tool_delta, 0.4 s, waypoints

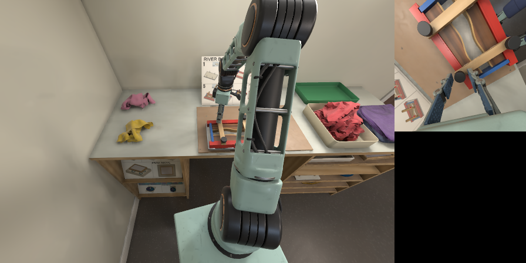R 126 572 581, 0 100 0, -29 1 -96, 44. Base. Camera 669, 0 77 64, 100 0 0

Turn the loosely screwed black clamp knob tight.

R500500500500500471476 B500500500
